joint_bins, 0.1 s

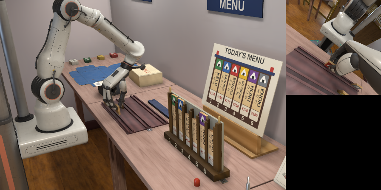R joints -12 18 116 -25 100 155, 389 75 75, 0 1 -100, -100 -6 0, 5, tips 22 53 176, 33 80 178, 9 79 178, -14 57 91, -30 56 82. Torso joints 480. Base. Camera -73 -1465 732, 34 87 -36, 92 -39 -8

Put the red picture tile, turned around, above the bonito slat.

128 125 127 117 134 114 0 128 128 128 128 128 128 128 127 127 128 128 127 128 128 127 128 128 128 128
